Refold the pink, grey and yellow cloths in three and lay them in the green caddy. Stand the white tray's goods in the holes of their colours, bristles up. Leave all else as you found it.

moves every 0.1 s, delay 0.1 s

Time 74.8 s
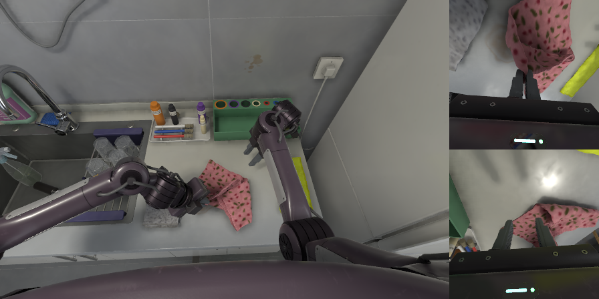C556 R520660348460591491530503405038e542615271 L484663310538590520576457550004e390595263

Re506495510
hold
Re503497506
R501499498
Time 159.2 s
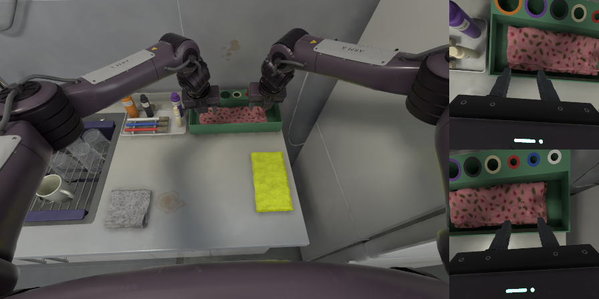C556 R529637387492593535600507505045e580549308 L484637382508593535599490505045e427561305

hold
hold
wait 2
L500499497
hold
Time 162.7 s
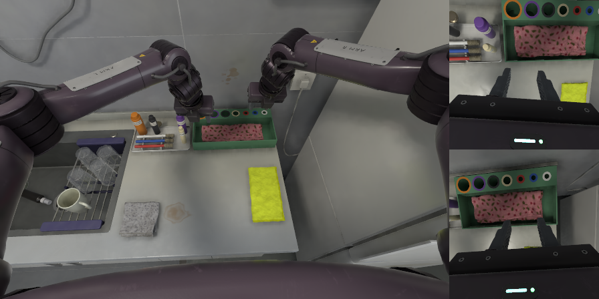C556 R529637387492593535600507505045e580549307 L476640370507596529599497485045e417562302

L479509468496514506500
L479509469496514506500
L479509469496514506500
L479509470496514506500
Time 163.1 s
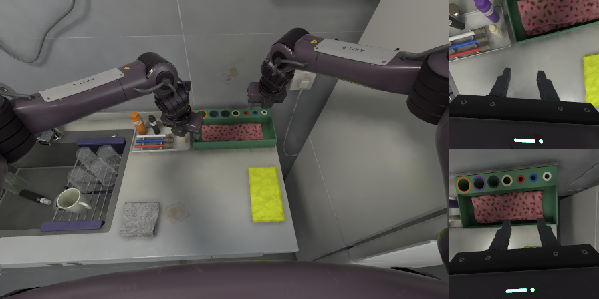C556 R529637387492593535600507505045e580549307 L467644358504597523594504466045e407562298

L480508471496514506500
L480509470496514506500
L480509471497514504500
L480509471497514503500
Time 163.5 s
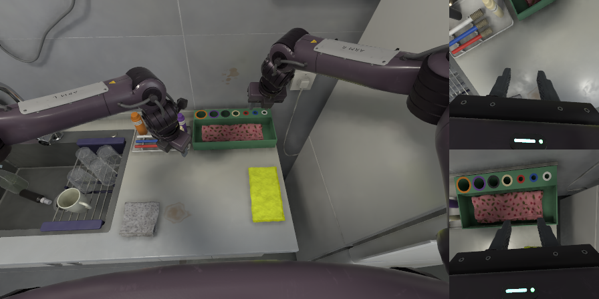C556 R529637387492593535600507505045e580549307 L457649344500599517582510444045e399562293

L480508472497515502500
L480508472497515501500
L480508472497515501500
L481508473497515501500
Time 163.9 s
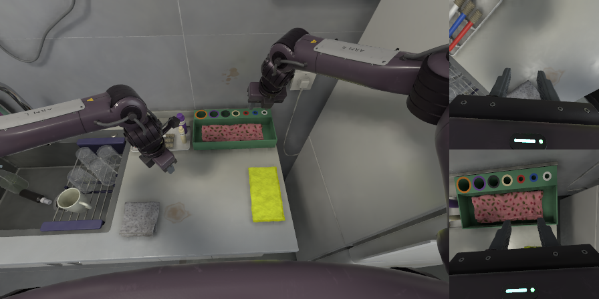C556 R529637387492593535600507505045e580549308 L448653332501599513567509426045e390562285

L481508473496515501500
L481508473496515501500
L481508473497515501500
L481509473497515501500
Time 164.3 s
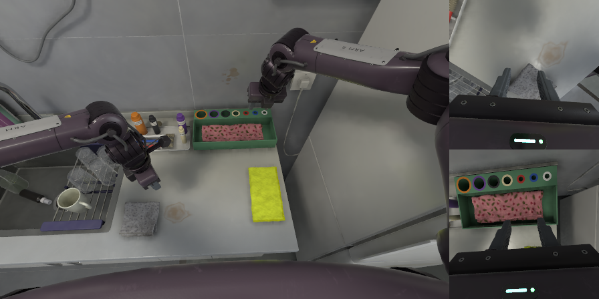C556 R529637387492593535600507505045e580549308 L441656322502600508550506413045e382561277

L482510473497515501500
L483511473497515501500
L483512473497515502500
L484513474498515502500
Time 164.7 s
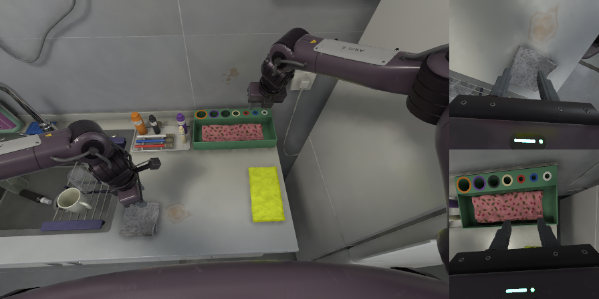C556 R529637388492593535600507505045e580549308 L433662311501600503528502404045e377561269

L486515474499514501500e493498487
L487517474500512501503
L489518477503509501500
L492520479505506501500
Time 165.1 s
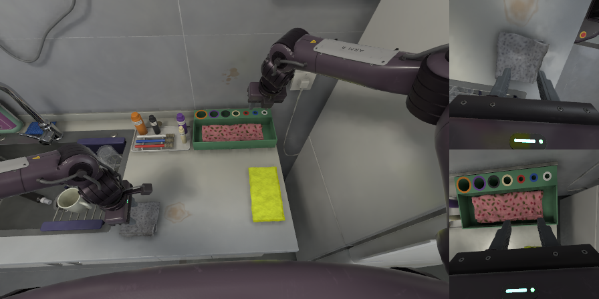C556 R529637388492593535600507505045e580549308 L426671299500600505509505400045e374561262

L494518483505504501500
R501499499 L495513488504503500500
L498507493
hold
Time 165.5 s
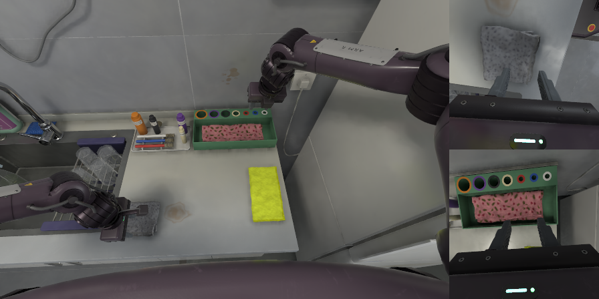C556 R529637388492593535600507505045e580549308 L424676295500600509505509401048e372562257

hold
hold
hold
hold
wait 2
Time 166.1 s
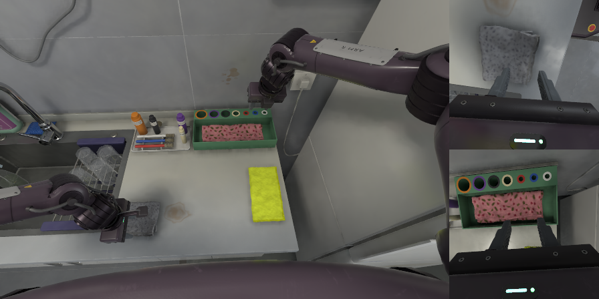C556 R529637388492593535600507505045e580549308 L424676295500600509505509401048e372562256

L502499500
hold
hold
hold
L501511499502501501500
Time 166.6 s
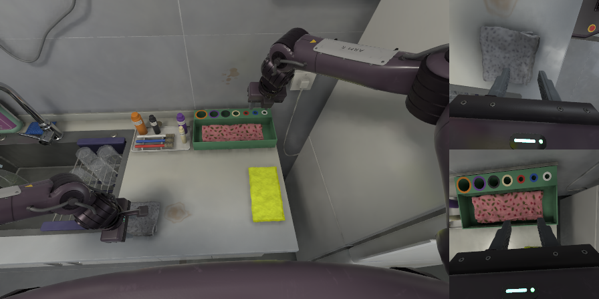C556 R529637388492593535600507505045e580549308 L425676295500600510505510401048e372562257

L501522500503501501500
L500524499
L501520499
L501515499
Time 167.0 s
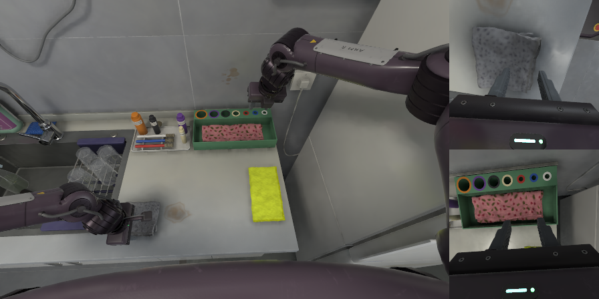C556 R529637388492593535600507505045e580549308 L425687295499599511504511401048e374567260

L501510499
L500507499
L501505499
hold
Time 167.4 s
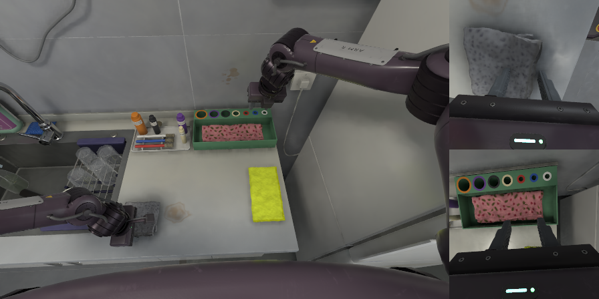C556 R529637388492593535600507505045e580549308 L425690295499599511504511401048e375569261

L501500499
L500500499
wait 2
L501500499498499500496
L501500500497499500500
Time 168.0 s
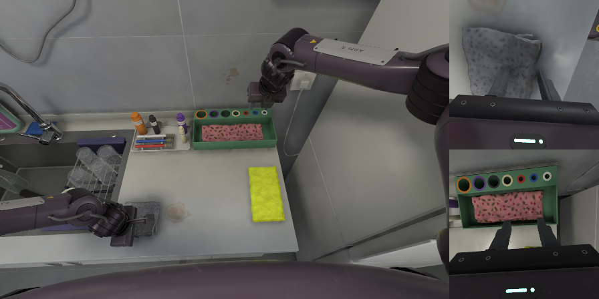C556 R529637388492593535600507505045e580549308 L425690295499600510505510401048e375569261

L501500501
L501500502
L500500501499500500496
L500499501
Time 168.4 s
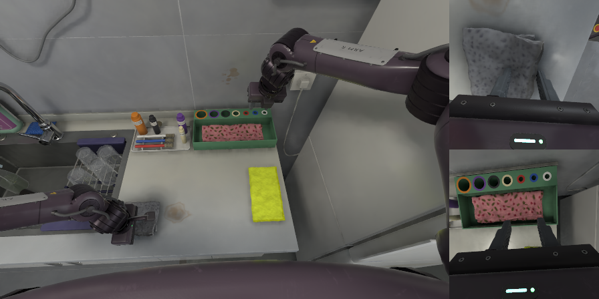C556 R529637388492593535600507505045e580549308 L425690296499600509505509401040e376569263

L500499501497500500496
L500499501496500500500
L501499500497500500496
hold
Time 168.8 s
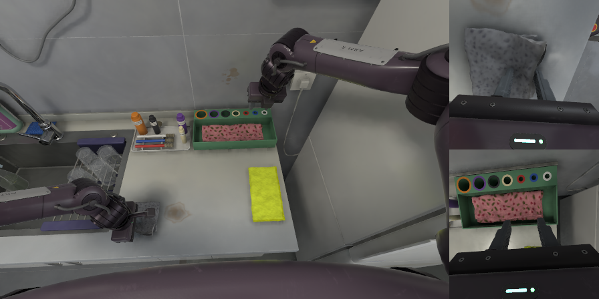C556 R529637388492593535600507505045e580549308 L425689297499600504505504400032e377569264

L500500499
hold
L501500499500500500496
L500500500498501500500
L500500501496501499496
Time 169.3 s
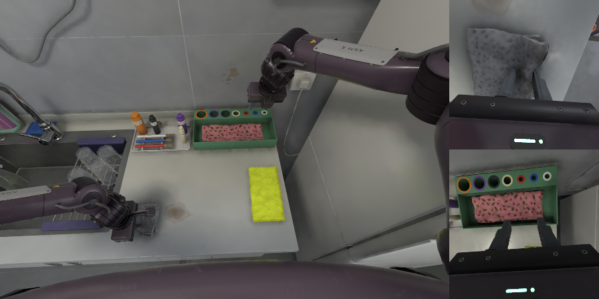C556 R529637388492593535600507505045e580549308 L424689297500600503505503400028e377569265

L501500502496500499500
L501500502497500500496
L500500503498500500500
L500500502498500500496
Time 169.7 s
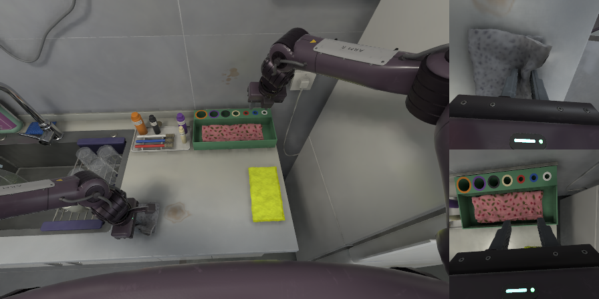C556 R529637388492593535600507505045e580549308 L424689298500600498504498400020e378570267

L500501502
L501501502500500500496
hold
L500501500500500500497
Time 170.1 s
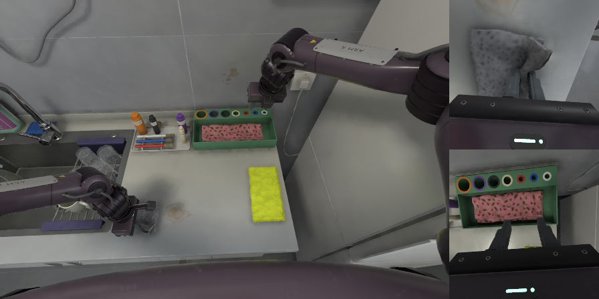C556 R529637388492593535600507505045e580549308 L424689299500600497504497400013e379570268

hold
L501500499500500500497
hold
hold
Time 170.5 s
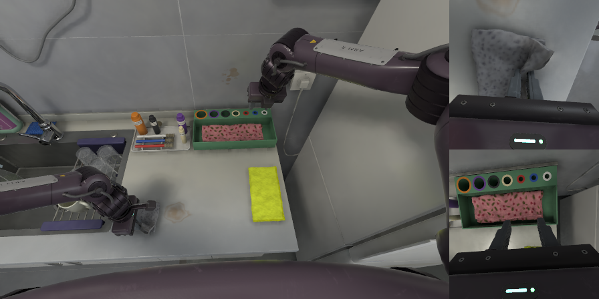C556 R529637388492593535600507505045e580549308 L424689299500600497504497400009e379570268

hold
L500495502501500500497
L500489505
L500482508501499500500
L501477509502499501500
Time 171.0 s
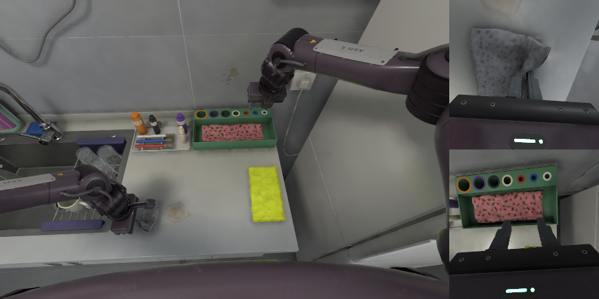C556 R529637388492593535600507505045e580549308 L424685302501600499505499400008e378568267

L501473510503500501500
L501470511503500500500
L502469511504500500500
L502469511504500501500e497486500
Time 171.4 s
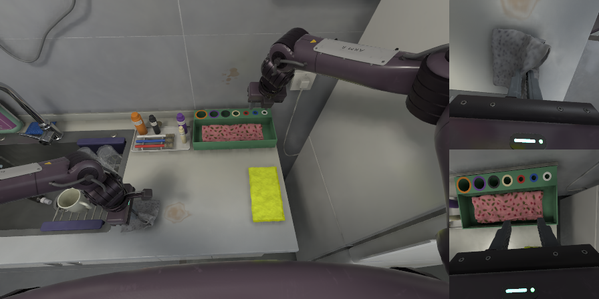C556 R529637388492593535600507505045e580549308 L425672307500600504505504400008e375563264

L502469509504500501500
L504469506504499500500
L506467503504494500500
L509465501504490499500
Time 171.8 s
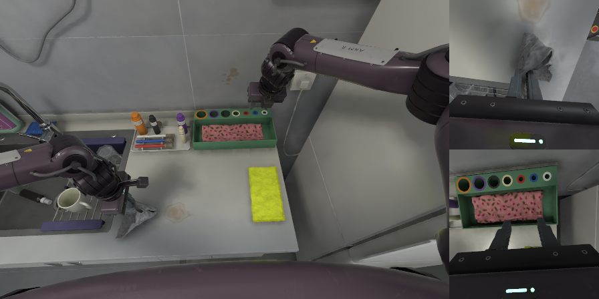C556 R529637388492593535600507505045e580549308 L426660310500600509507509401008e373557262

L512464500504489499500
L514466500504489499500
L514473500503489499500
L514481499503489499500
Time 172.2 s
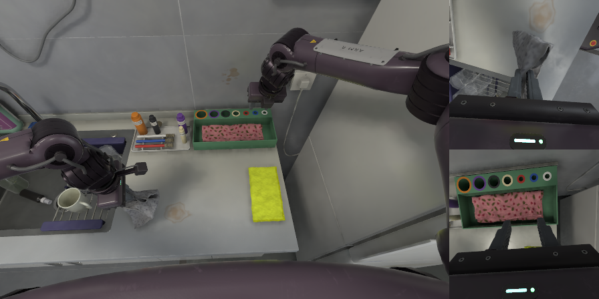C556 R529637388492593535600507505045e580549308 L431644310499599516526515405008e373554261

L513489499502488498500
L511494499501486497500
L511496498501485497500
L511497498501486497500
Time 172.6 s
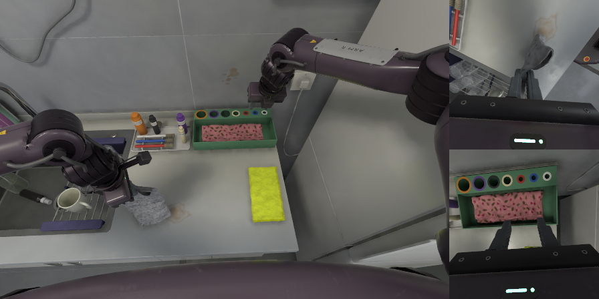C556 R529637388492593535600507505045e580549308 L436640310500598518546516413008e374554264

L511497498501486497500
L511497498501486497500
L511497498501486497500
L510497498501485497500e505499510
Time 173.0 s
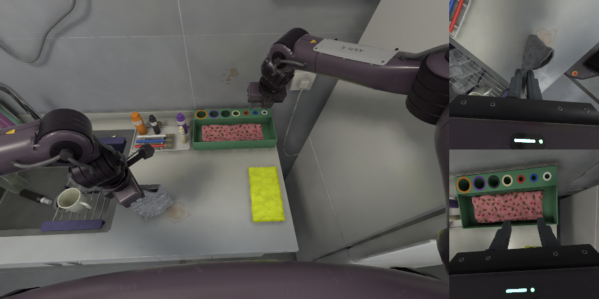C556 R529637388492593535600507505045e580549308 L441639310500598519564515425008e376555267

L510497498502485497500e504499509
L510497498502486497500e506501509
L509498497501486497500e506497510
L509498497501486497500e506494511
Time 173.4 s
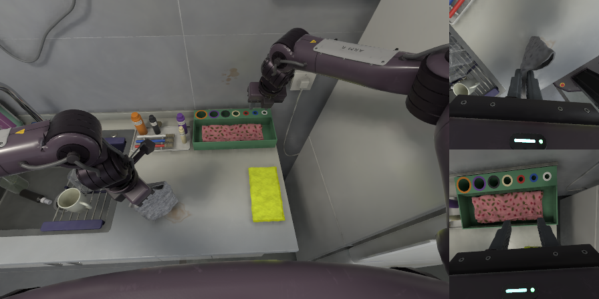C556 R529637388492593535600507505045e580549308 L444639309500598521579513440008e377554271

L509498497501486497500e507494511
L509499497501485497500e506496511
L509498497501485497500e506494512
L509499497501486497500e507494512
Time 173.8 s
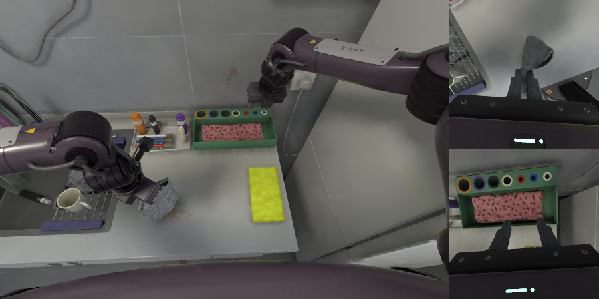C556 R529637388492593535600507505045e580549308 L449638308500597523592509462007e380552276

L508498497501486497500e508495510
L508498497501486497500e507494511
L507499497501486497500e507495510
L507499497501486497500e507498509
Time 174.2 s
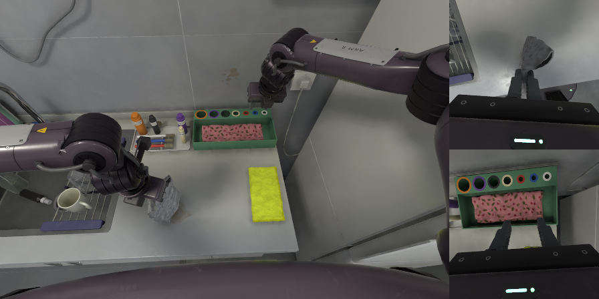C556 R529637388492593535600507505045e580549308 L452638308499597524598505480007e383549280

L507499496501486497500e507497510
L506499496501488497500e507492509
L504499497501491498500e506493508
L503499498501493499500
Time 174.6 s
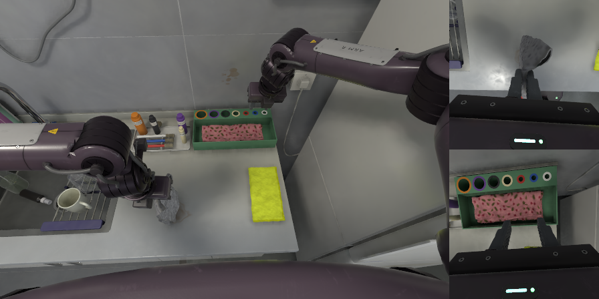C556 R529637388492593535600507505045e580549308 L454638306499597525600501502007e386547283

hold
hold
hold
hold
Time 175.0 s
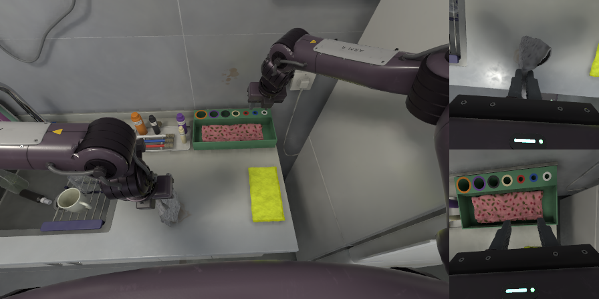C556 R529637388492593535600507505045e580549308 L455638306498597526600500505007e387547284

hold
hold
hold
hold
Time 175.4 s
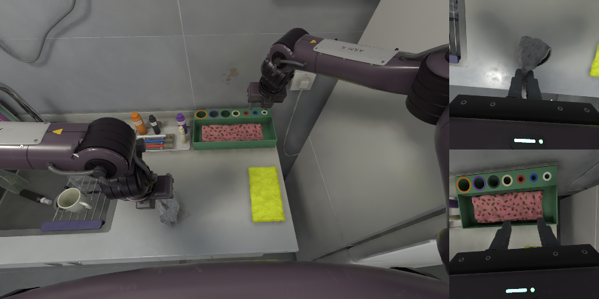C556 R529637388492593535600507505045e580549308 L455638306498597526600500505007e387547284

hold
hold
hold
hold
L504500501497500499500
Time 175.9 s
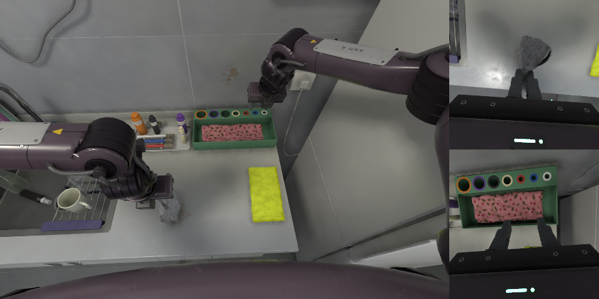C556 R529637388492593535600507505045e580549308 L455638306498597526600501504007e387547284

L508500504494500498500
L512501507492500497500
L516502507490500496500
L519504505491500496500
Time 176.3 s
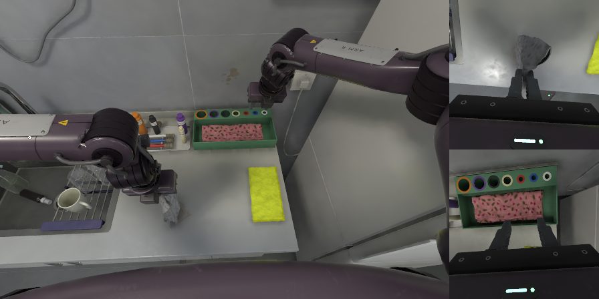C556 R529637388492593535600507505045e580549308 L460639309503599514600497505007e390547287

L521507503494500496500
L522511501496500496500
L522515500496500496500
L522516500497500496500
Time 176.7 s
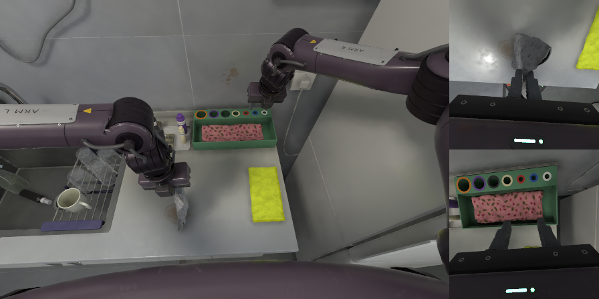C556 R529637387492593535600507505045e580549308 L468643310508600506600492505007e395551292

L521516500498501496500
L519517500499501497500
L518518500499500497500
L519518500499500497500
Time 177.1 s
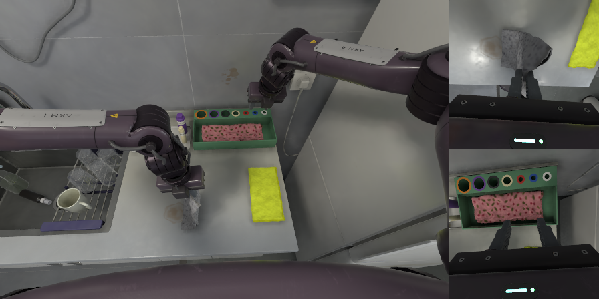C556 R529637387492593535600507505045e580549308 L477651311513599502599487505007e401557295

L518518500499500497500e513510507
L517518499499500497500
L518518499500500497500
L518518500500500496500
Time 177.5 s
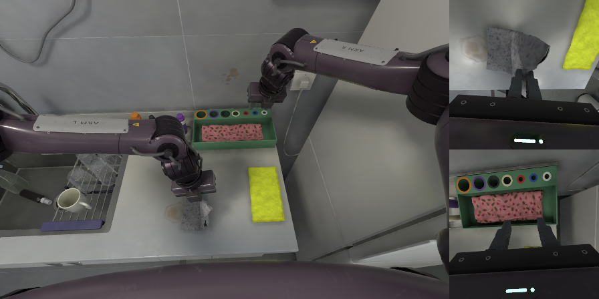C556 R529637387492593535600507505045e580549308 L485659311517599501598483505007e407562298

L518517500500500496500
L517518500500500497500
L517518500501500497500
L518518500501500496500
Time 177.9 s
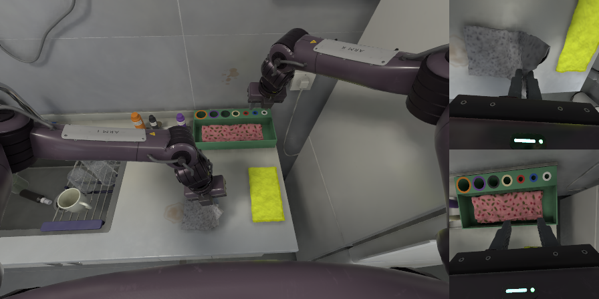C556 R529637387492593535600507505045e580549308 L493668312522598500597478505007e412569299

L518518499501500496500
L518517500501500496500
L518516500500500497500
L517515500500500497500
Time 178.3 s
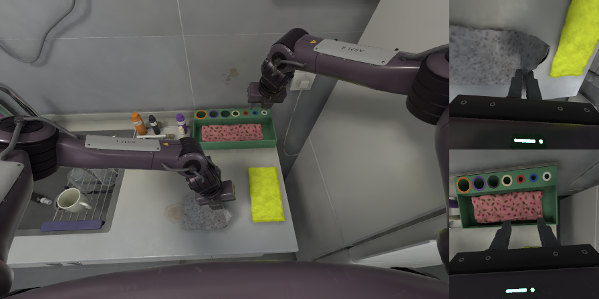C556 R529637387492593535600507505045e580549308 L502677312528596501596472505007e418575299

L515514500501500497500
L512511500501500498500
L509507499500500498500
L504503499
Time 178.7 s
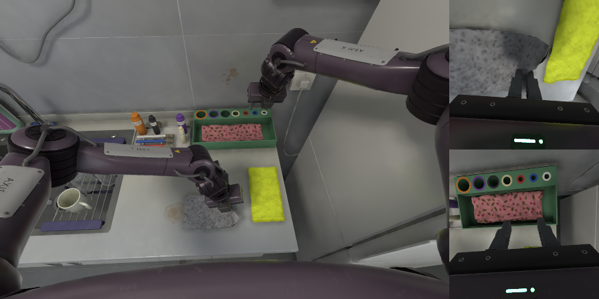C556 R529637387492593535600507505045e580549308 L508682312530595501595470505007e422579299

L501501498500500499497
hold
L499499499
L499499499500500500506
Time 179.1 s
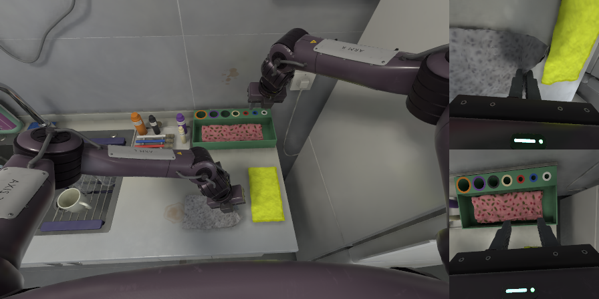C556 R529637387492593535600507505045e580549308 L508683312532595501595468505005e422579298

hold
L500499499500500500506
hold
hold
